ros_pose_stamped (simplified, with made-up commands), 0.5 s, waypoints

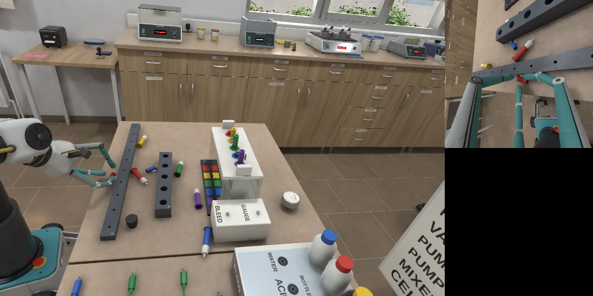R 374 -144 32, 57 42 -71, -57 -42 -71, 26, tips 0 -19 200, 16 10 200, -17 10 200. Base. Camera 409 -776 526, 37 75 -55, 92 -38 10
pose: {position: {x: 0.3743, y: -0.1441, z: 0.0316}, orientation: {x: -0.826, y: 0.414, z: -0.171, w: 0.342}}
gripper: {position: 0.0260}
thumb: {thumb_x: 0.0000, thumb_y: -0.0194, thumb_z: 0.1999}
index: {index_x: 0.0165, index_y: 0.0098, index_z: 0.1996}
middle: {middle_x: -0.0169, middle_y: 0.0099, middle_z: 0.1996}
base: {forward: 0.0000, left: 0.0000, turn_left: 0.000}

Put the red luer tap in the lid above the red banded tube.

pose: {position: {x: 0.3757, y: -0.1418, z: 0.0157}, orientation: {x: -0.826, y: 0.414, z: -0.172, w: 0.342}}
index: {index_x: 0.0163, index_y: 0.0098, index_z: 0.1996}
middle: {middle_x: -0.0163, middle_y: 0.0091, middle_z: 0.1997}
base: {forward: 0.0000, left: 0.0001, turn_left: 0.000}
